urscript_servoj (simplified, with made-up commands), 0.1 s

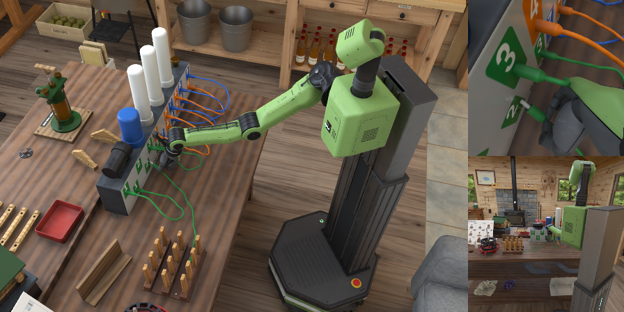R joints 43 12 51 -79 132, 688 -307 838, 64 26 -73, -45 -64 -62, 0, tips 16 38 106, 19 53 108, 7 45 63, -11 44 56. Torso joints 726. Base. Camera 801 911 2345, -22 -61 -76, -94 34 0
servoj([0.7556, 0.2042, 0.8841, -1.3864, 2.2988])
rq_move(255)
set_thumb([0.016, 0.038, 0.106])
set_index([0.019, 0.053, 0.108])
set_middle([0.007, 0.045, 0.063])
set_ring([-0.011, 0.044, 0.056])
set_torso([0.726])
set_base([0.000, 0.000, 0.0000])

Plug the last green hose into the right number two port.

servoj([0.7112, 0.1973, 0.9696, -1.4366, 2.3015])
set_thumb([0.020, 0.053, 0.097])
set_index([0.022, 0.038, 0.098])
set_middle([0.007, 0.044, 0.063])
